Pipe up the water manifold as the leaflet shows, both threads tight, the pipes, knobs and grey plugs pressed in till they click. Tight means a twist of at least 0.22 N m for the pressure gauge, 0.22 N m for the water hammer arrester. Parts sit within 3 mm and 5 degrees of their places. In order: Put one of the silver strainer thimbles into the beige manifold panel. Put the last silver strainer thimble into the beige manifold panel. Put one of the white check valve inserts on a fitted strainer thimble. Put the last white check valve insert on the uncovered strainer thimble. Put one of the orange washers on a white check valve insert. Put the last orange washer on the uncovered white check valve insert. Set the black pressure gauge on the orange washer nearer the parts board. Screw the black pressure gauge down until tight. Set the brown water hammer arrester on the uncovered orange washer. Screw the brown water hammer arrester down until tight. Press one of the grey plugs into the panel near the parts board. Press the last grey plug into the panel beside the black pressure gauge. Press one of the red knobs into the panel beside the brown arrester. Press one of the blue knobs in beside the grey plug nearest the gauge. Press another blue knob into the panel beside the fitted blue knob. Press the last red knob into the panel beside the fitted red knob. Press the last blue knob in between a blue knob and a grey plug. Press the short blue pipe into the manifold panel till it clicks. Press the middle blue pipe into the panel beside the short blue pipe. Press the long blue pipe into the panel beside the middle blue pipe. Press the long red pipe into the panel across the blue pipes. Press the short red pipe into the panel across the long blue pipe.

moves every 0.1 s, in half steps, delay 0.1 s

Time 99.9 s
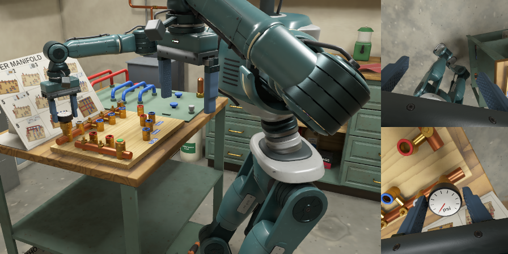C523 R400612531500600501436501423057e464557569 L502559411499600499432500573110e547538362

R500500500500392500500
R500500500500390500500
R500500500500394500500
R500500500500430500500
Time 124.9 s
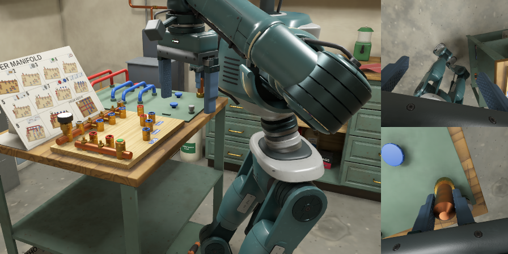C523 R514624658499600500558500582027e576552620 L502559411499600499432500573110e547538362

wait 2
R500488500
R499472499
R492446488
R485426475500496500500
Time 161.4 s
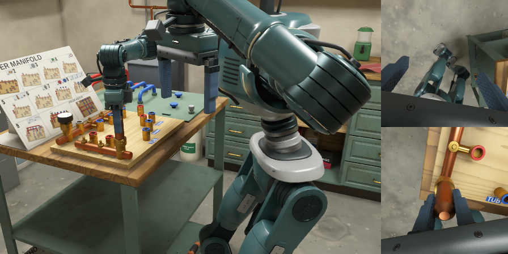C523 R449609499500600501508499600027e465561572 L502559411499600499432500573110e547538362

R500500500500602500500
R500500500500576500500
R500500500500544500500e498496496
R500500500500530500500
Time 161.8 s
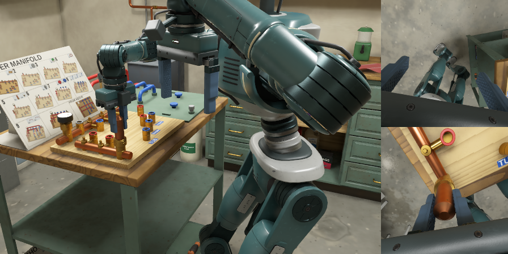C523 R449609499500600501566500575027e465563571 L502559411499600499432500573110e547538362

R500500500500526500500
R500500500500526500500
R500500500500526500500
R500500500500526500500
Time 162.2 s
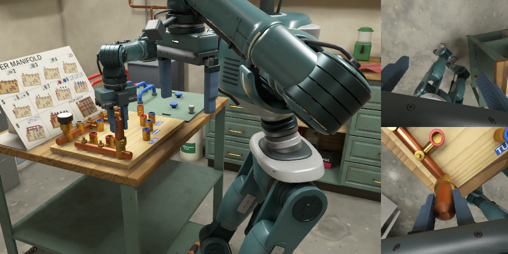C523 R449609499500600501580500560027e465563572 L502559411499600499432500573110e547538362

R500500500500526500500
R500500500500528500500
R500500500500528500500
R500500500500518500500
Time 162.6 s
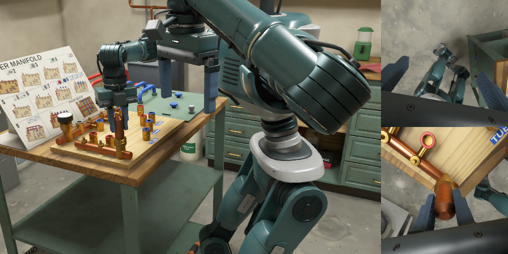C523 R449609499500600501590500544027e465564571 L502559411499600499432500573110e547538362

hold
hold
R500500500500512500500
R499500501500520500500
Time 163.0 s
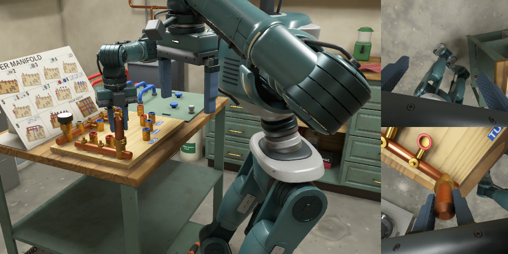C523 R449609499500600501592500539027e465564571 L502559411499600499432500573110e547538362

hold
R500500500500508500500
hold
hold
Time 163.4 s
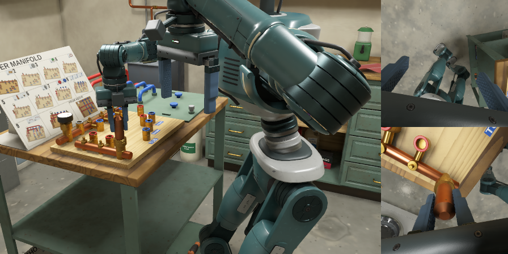C523 R449609499500600501595500532027e465564571 L502559411499600499432500573110e547538362

R500500500500502500510
hold
hold
hold
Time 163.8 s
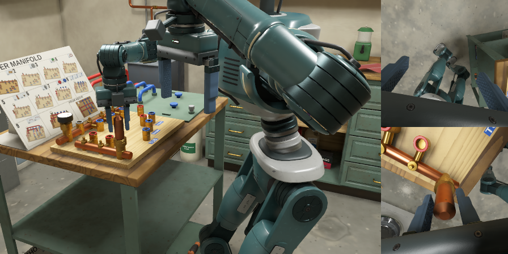C523 R449609499500600501595500531037e465564571 L502559411499600499432500573110e547538362

R500498500
R500486500
R499470501
R502448510
R505432527e501450523
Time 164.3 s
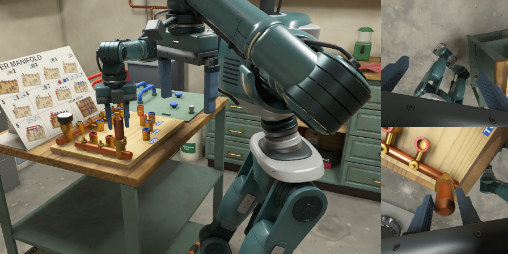C523 R449606500499600501595500531037e465563571 L502559411499600499432500573110e547538362

R508440559e512438555
R514460589500500500503
R518480605
R518492608
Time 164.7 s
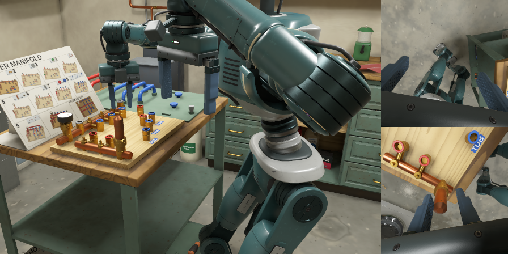C523 R451594511499600500595501530039e468553583 L502559411499600500432500573110e547538362

R519498610
R518500608
R518502611
R518502611
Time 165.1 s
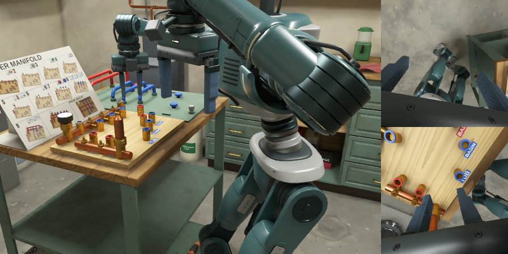C523 R455593535499600500595501531040e481554603 L502559411499600500432500573110e547538362

R519500610
R518500605
R518500608
R519500607
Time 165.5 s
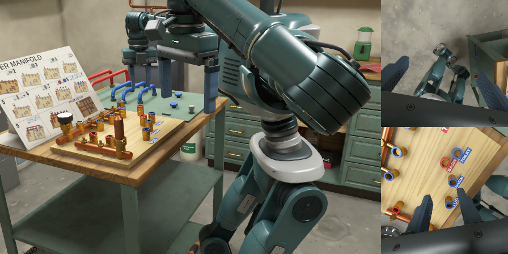C523 R460593559500600500595501531040e501553619 L502559411499600500432500573110e547538362

R525500606
R532500605
R542500603503498500500
R547500597
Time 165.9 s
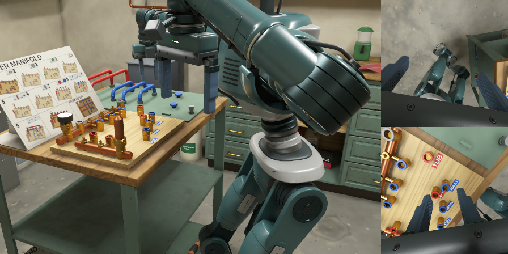C523 R466593582500600500595500531040e524551628 L502559411499600500432500573110e547538362

R557500592e604492505
R565500589e605494495
R568498586
R570500583
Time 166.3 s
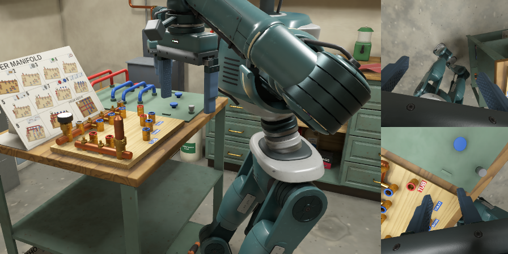C523 R478593603500600500595500532040e548548629 L502559411499600500432500573110e547538362

R570500583
R572500584
R570498583e572502471
R572500584e565508470
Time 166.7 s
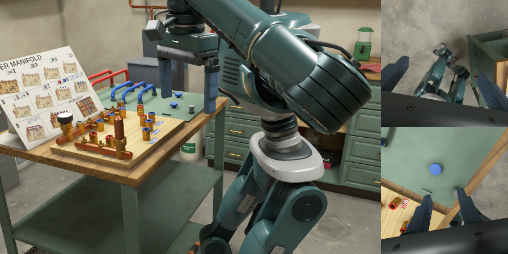C523 R494593621500600500595500532040e568546623 L502559411499600500432500573110e547538362

R572506584
R569512582
R567528578
R563546574
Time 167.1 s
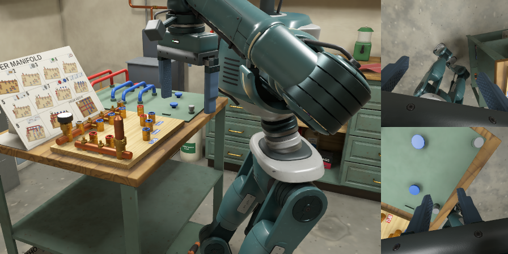C523 R510594639500600500595500531040e581547617 L502559411499600500432500573110e547538362

R553564564e519520488
R545578555e511526494
R536582544e506524497
R528576534500500500500e501522499 Le499504499
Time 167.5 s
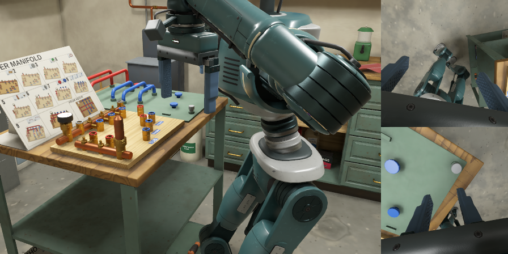C523 R522608653500600500595500532040e585551614 L502559411499600500432500573110e547538362

R519556523
R513536515
R505516507
hold
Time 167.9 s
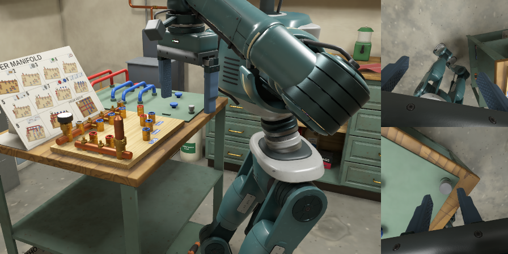C523 R527621658500600499595500532040e585554614 L502559411499600499432500573110e547538362

hold
hold
R500504500
R500510500
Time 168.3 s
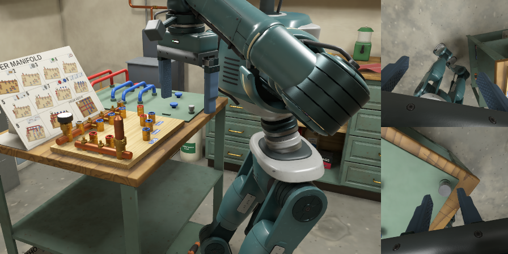C523 R527622659500600500595500532040e585554614 L502559411499600499432500573110e547538362

R500520500
R500528500
R500532500
R500532500
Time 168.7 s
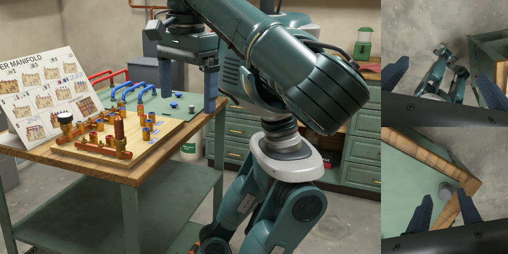C523 R527627659500600500595500532040e585555614 L502559411499600499432500573110e546538362

R500522500
R500512500
R500506500
hold
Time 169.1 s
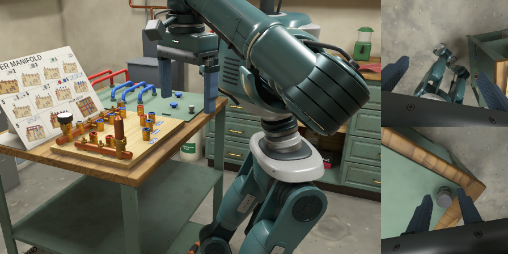C523 R527631659500600500595500532040e584557615 L502559411499600499432500573110e546538362

hold
R500500500500500500472
hold
hold
hold
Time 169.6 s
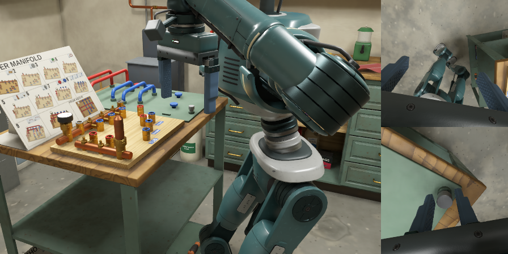C523 R527631659500600500595500532029e584557615 L502559411499600499432500573110e546538362

hold
hold
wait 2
R500488500
R499472499
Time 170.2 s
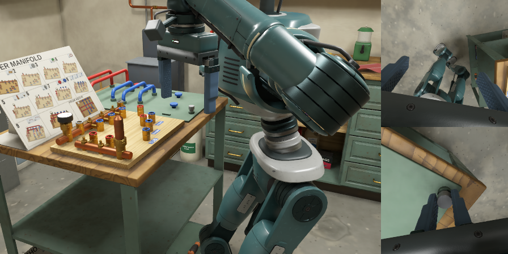C523 R527631659500600500595500532022e584557615 L502559411499600499432500573110e546538362

R493450493e506488497
R482432487e504482498
R465426476500498500500e496480504
R447426466e482482514
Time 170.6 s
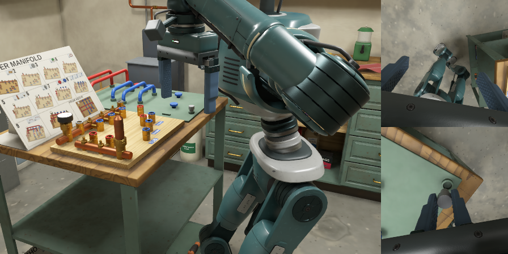C523 R525621657500600500595500532022e585554614 L502559411499600499432500573110e546539362

R431442456499498499500e468488523
R421458450
R415474447500498500500
R414486446500496500500
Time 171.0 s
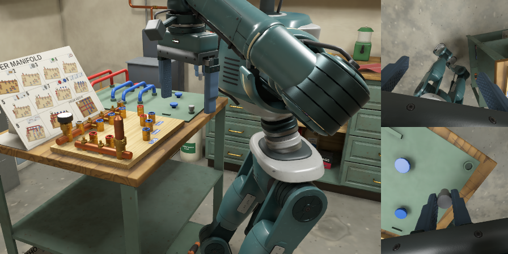C523 R511608649500600500594500533022e579551618 L502559411499600499432500573110e546538362

R411494443
R412498445500498500500e431506529
R412500445e425510526
R410502445499498501500
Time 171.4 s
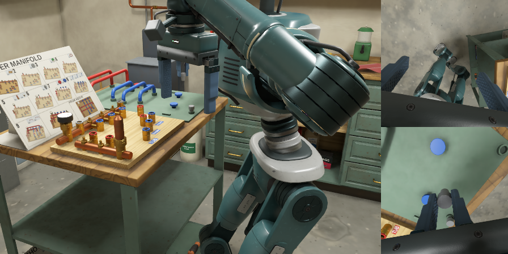C523 R492605637501600500594499535022e565550625 L502559411499600499432500573110e546538362

R412502445499496501500
R411500443
R412500445
R412500445500498500500
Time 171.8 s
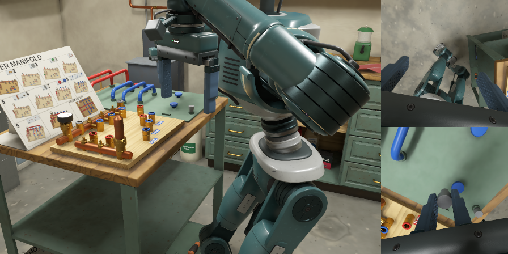C523 R472606625501600500593499537022e546550629 L502559411499600499432500573110e546538362

R411502446
R411504446499496501500
R412510445
R415514444
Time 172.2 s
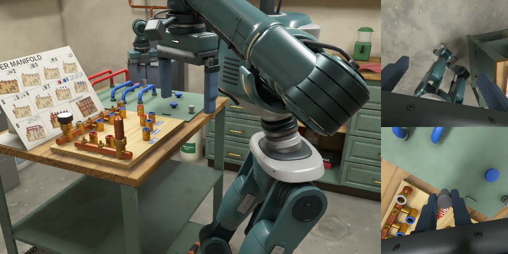C523 R453606613501600500592499538022e525551628 L502559411499600499432500573110e546538362

R421520450501498501500
R433524458e429504474
R453520471e451498480
R472512483
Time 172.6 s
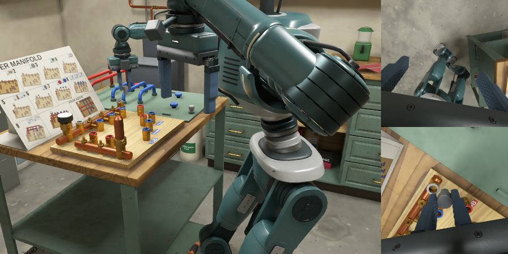C523 R436610602501600500592499539022e507553622 L502559411499600499432500573110e546538362

R488506492
R497502497
hold
hold
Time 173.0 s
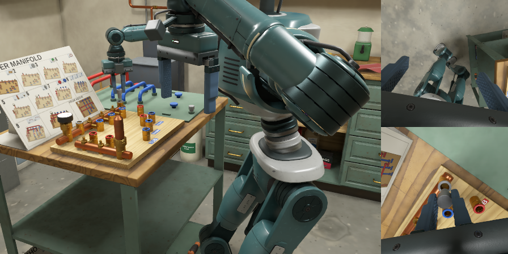C523 R432612600500600500592500539022e503553620 L502559411499600499432500573110e546538362

R500502500
R500506503
R499510504
R499512504
R499512501
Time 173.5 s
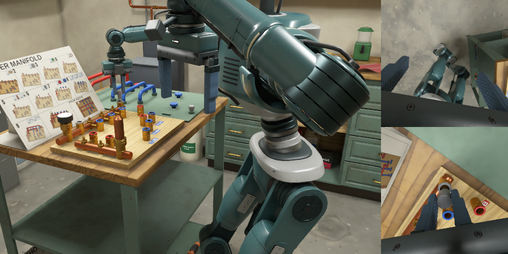C523 R432613601500600500592500539022e503553620 L502559411499600499432500573110e546538362

R500512500
R500512500
R500510500
R500510500
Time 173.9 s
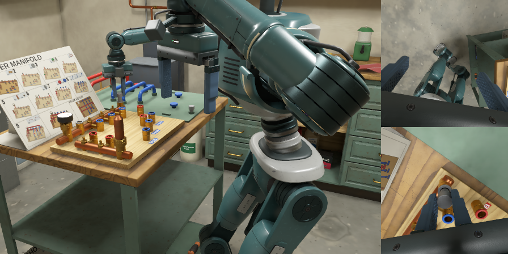C523 R432616601500600500592500539022e503554620 L502559411499600499432500573110e546538362

R500512500
R500518500
R500518500
R500510500
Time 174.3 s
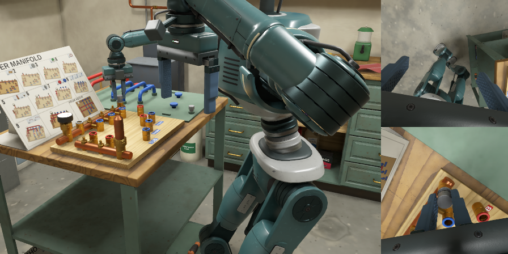C523 R432619601500600500592499539022e503554620 L502559411499600499432500573110e546538362

R500508500
R500510500
R500512500
R500516500
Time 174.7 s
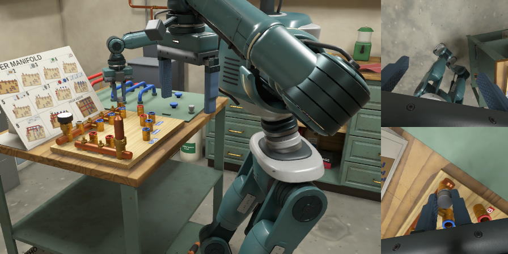C523 R432620601500600500592500539022e503555620 L502559411499600500432500573110e546538362

R500522500
R501522499
R499502501
R500502500
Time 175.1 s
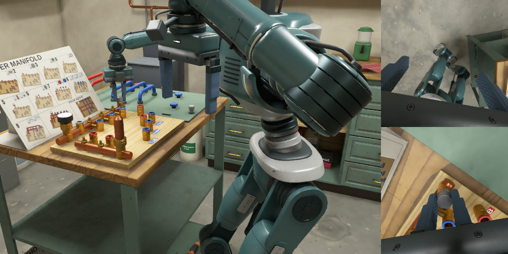C523 R432620601500600501592500539022e503555620 L502559411499600500432500573110e546538362

hold
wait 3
R499500499
R499496499
hold
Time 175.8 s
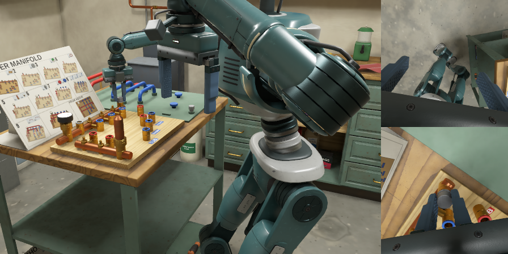C523 R432620601500600501592500539022e503555620 L502559411499600499432500573110e546538362

hold
hold
R500500500
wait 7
R500500500500500500511
hold
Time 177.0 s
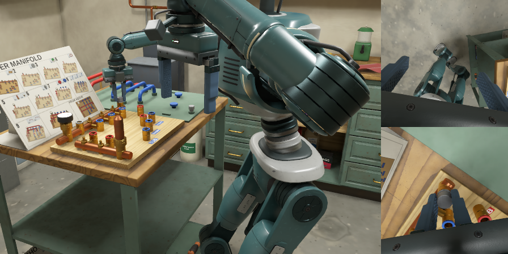C523 R432620601500600500592500539023e503555620 L502559411499600499432500573110e546538362

hold
hold
R500498500
R500486500
R506474500
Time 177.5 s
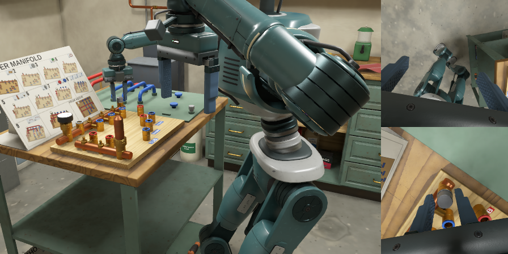C523 R432620601500600501592500539033e503555620 L502559411499600499432500573110e546538362

R530466500
R555464502500502500500
R580474505
R595488506499502499507
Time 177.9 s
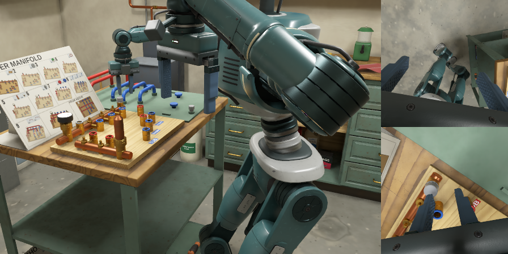C523 R440612601500600500592500539033e509553623 L502559411499600499432500573110e546538362

R601496505499504499500
R599498504
R599500504500504500500
R602502504
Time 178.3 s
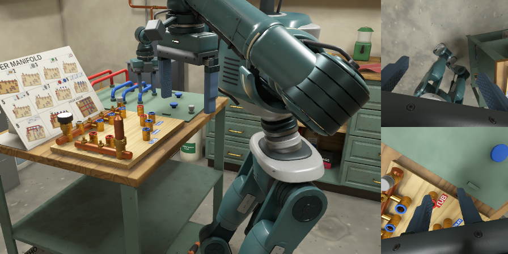C523 R462611602499600500593501537040e529551628 L502559411499600500432500573110e546538362

R602506504500504497500e599496501
R604510505500504497500
R598518505499504499500
R594526504499504499500
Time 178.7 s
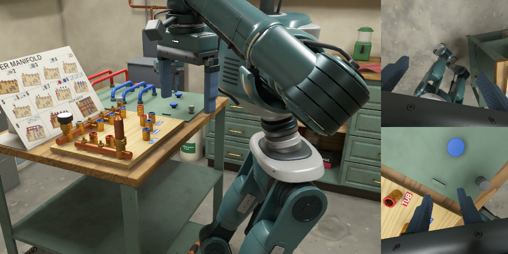C523 R484613602500600500594500534040e551549628 L502559411499600499432500573110e546538362

R582534502e582490475
R568536503
R547528502500502500500
R528518502
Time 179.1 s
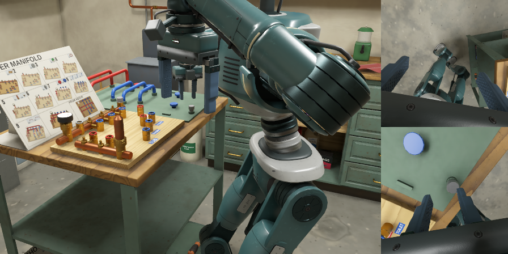C523 R501620603500600500595500532040e569547623 L502559411499600499432500573110e547538362

R511508499
R503502500
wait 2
R499504501
R500510503
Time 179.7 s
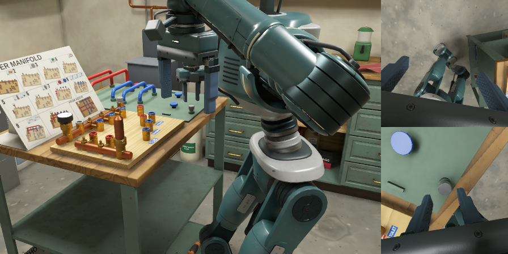C523 R503622603500600500595500532040e573545621 L502559411499600499432500573110e547538362

R500520503
R500528503
R500530503
R500528503e489510503
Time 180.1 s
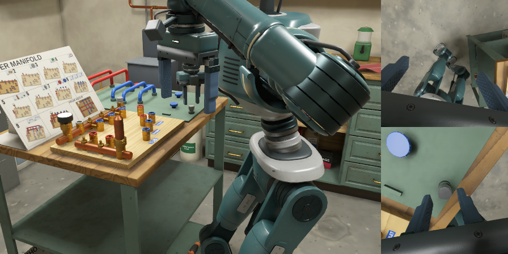C523 R503626603500600500595500532040e571545622 L502559411499600499432500573110e547538362

R500520500
R500512500
R500506500
R500502500
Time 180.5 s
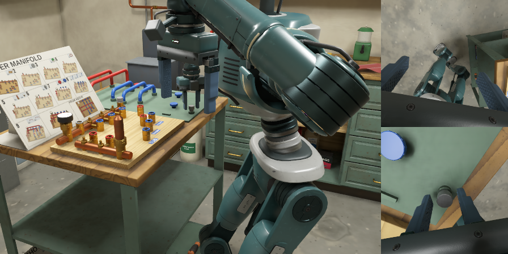C523 R503630604500600500595500532040e570546623 L502559411499600499432500573110e546538362

hold
R500500500500500500472
hold
hold
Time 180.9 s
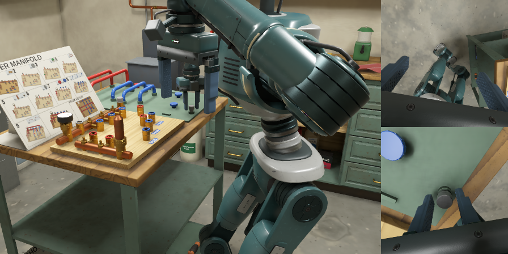C523 R503631604500600500595500532031e569546623 L502559411499600499432500573110e546538362

hold
hold
hold
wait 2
R500488500
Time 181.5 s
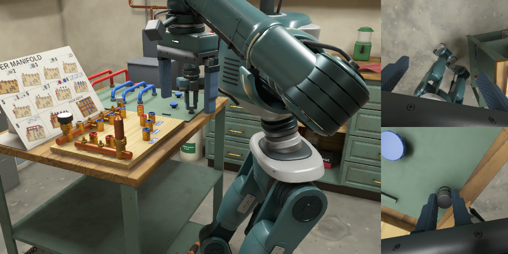C523 R503631604500600500595500532022e569546623 L502559411499600499432500573110e546538362

R500472500
R494450495
R481432488
R462424476e471510511
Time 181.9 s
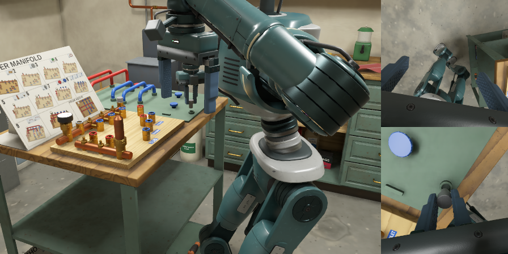C523 R502623603500600500595500531022e571546622 L502559411499600499432500573110e546538362

R445426466500502497500e442518525
R429442457500504497500
R418460450500504500500
R412476445500504500500
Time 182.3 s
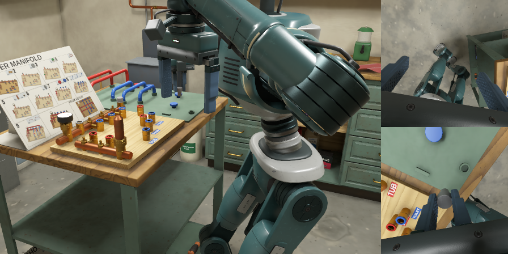C523 R489608595501600500595499530022e559548626 L502559411499600499432500573110e546538362

R411488443499504501500
R410496445499504501500
R410498445
R410500445500502500500
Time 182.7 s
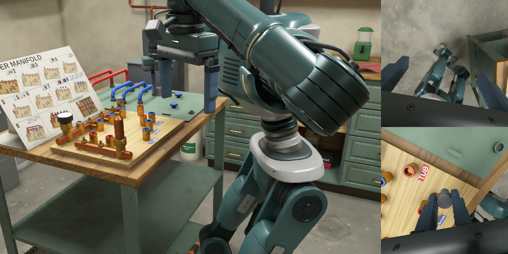C523 R469606583501600500596499527022e532550629 L502559411499600499432500573110e546538362

R410500445500504500500
R411500443500504503500e398506464
R412500445500504503500e405498456
R410500445
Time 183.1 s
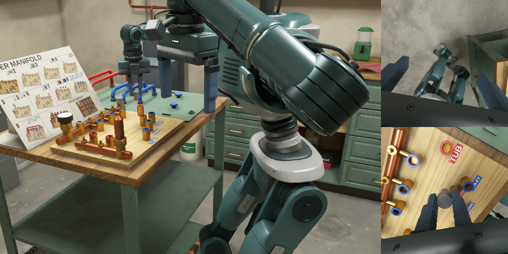C523 R450606571501600500597499524022e508553622 L502559411499600499432500573110e546538362

R410500445499504501500
R410502445
R410504445499504501500
R411510446
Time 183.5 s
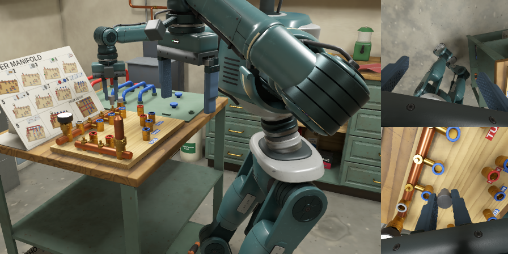C523 R430606560501600499598499522022e488554610 L502559411499600499432500573110e546538362

R411514446501502501500
R420522451501502501500
R431526456e454502428
R452522472e472502450 Le501496501
